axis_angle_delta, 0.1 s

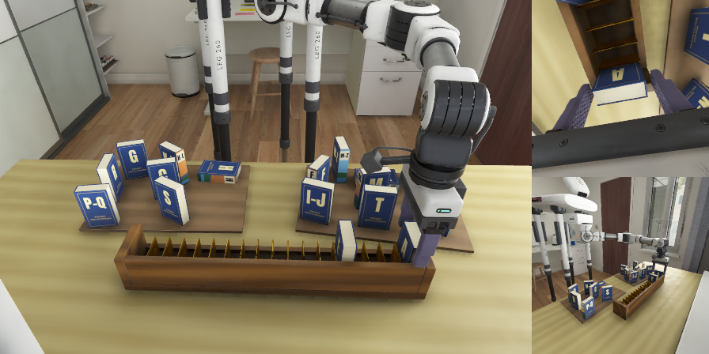R 882 20 838, 1 -1 -100, -95 31 -1, 76. Base. Camera 1212 -307 1259, -78 21 -59, 27 96 -2

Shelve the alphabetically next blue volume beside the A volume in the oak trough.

position: 0.0 0.0 1.5; rotation: 0.23 -0.95 -0.21 0.1
base: 0.0 0.0 0.0
